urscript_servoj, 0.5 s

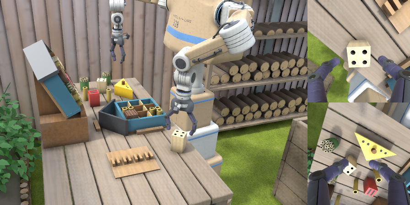R joints 106 54 -119 126 -72 -2 52, 303 -336 192, 0 -1 -100, -29 96 -1, 42, tips 0 -29 146, 0 29 146. L joints 90 50 -123 113 -59 -12 -81, 309 338 98, 0 0 -100, 64 -77 0, 80, tips 0 49 146, 0 -48 147. Torso joints 610. Base. Camera 920 1174 715, -45 -78 -44, -88 48 4
servoj([1.8539, 0.9415, -2.0775, 2.1912, -1.2546, -0.0313, 0.9144]) # right
rq_move(171) # right
set_thumb([0.000, -0.029, 0.146]) # right
set_index([0.000, 0.029, 0.146]) # right
servoj([1.5787, 0.8801, -2.1493, 1.9703, -1.0252, -0.2145, -1.4202]) # left
rq_move(93) # left
set_thumb([0.000, 0.049, 0.146]) # left
set_index([0.000, -0.048, 0.147]) # left
set_torso([0.610])
set_base([0.000, 0.000, 0.0000])

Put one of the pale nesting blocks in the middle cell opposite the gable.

servoj([1.5629, 0.8663, -2.1502, 1.9493, -1.0154, -0.2136, -1.4298]) # left
rq_move(105) # left
set_thumb([0.000, 0.043, 0.146]) # left
set_index([0.000, -0.042, 0.147]) # left
set_base([0.000, 0.000, -0.0004])
